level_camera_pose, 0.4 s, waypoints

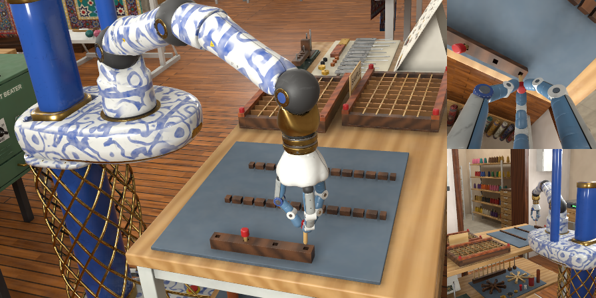R 81 579 855, 0 100 -2, 92 -1 -39, 9, tips 0 -13 146, 11 6 146, -11 6 147. Base. Camera 671, -5 44 90, 99 12 0
R520645464500600498592499461009t500500500i500500500m500500500 B500500500

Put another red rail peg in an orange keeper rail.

R520634464500600499592500461000t500515492i481489487m520489487
